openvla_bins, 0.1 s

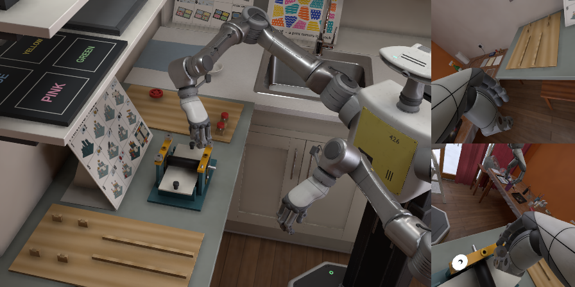R -52 -9 1750, -5 80 60, 43 56 -71, 19, tips 16 33 134, 26 69 135, 7 68 135, -11 46 60. L 211 214 1489, -6 80 60, 84 -28 46, 30, tips 15 -28 134, 25 -74 135, 7 -73 135, -11 -74 131. Base. Camera 1235, 6 -80 -60

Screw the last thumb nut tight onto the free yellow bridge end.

130 140 122 128 121 123 10 128 128 128 128 128 128 128 128 128 128 128 128 128 128 128 128 128 128 73 128 128 128 128 128 128 128 128 128 128 128 128 128 128 128
